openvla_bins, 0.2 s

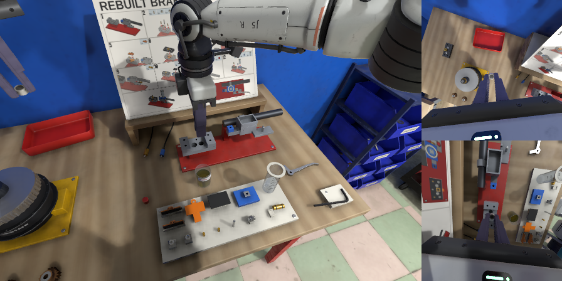R -28 -30 521, 0 68 74, 25 71 -65, 13. L -342 -96 350, -19 51 84, 71 -52 48, 15. Base. Head 0 48. Camera 482, 0 -67 -74

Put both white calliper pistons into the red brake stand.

124 140 142 128 125 125 0 128 128 128 128 128 128 0 128 128 128 128 128
